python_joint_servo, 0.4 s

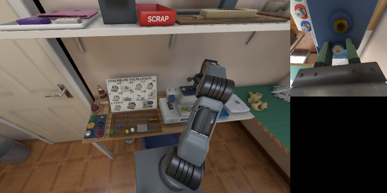R joints 35 39 69 -1 72 -138, 515 -322 249, 0 -1 -100, 98 22 -1, 35. Torso joints 521. Base. Camera 19 155 749, 68 -10 -73, -14 -99 0
arm.servo_j([0.612, 0.684, 1.196, -0.011, 1.259, -2.401])
arm.gripper.move(0.035)
torso.move(0.521)
base.move(0.000, 0.000, 0.000)

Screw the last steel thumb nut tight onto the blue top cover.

arm.servo_j([0.611, 0.686, 1.194, -0.015, 1.260, -2.906])
arm.gripper.move(0.000)
